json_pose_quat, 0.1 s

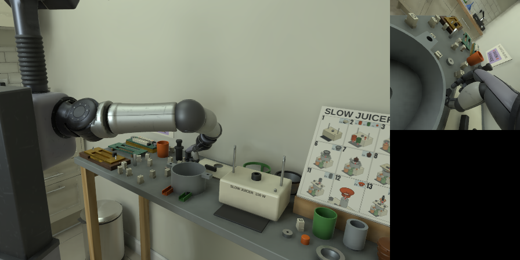R 433 -344 873, 0 -1 -100, 48 88 0, 14, tips 13 20 104, 13 58 105, 5 36 61, -8 34 55. Base. Camera -548 -673 1331, 91 30 -28, 32 -95 2
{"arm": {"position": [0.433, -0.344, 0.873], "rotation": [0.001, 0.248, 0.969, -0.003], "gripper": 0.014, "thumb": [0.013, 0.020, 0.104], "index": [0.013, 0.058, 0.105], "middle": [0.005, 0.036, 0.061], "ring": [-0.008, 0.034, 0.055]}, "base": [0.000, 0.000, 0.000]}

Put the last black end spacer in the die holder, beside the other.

{"arm": {"position": [0.433, -0.343, 0.864], "gripper": 0.010, "thumb": [0.013, 0.023, 0.105], "index": [0.013, 0.056, 0.105], "middle": [0.005, 0.036, 0.063], "ring": [-0.008, 0.034, 0.056]}}
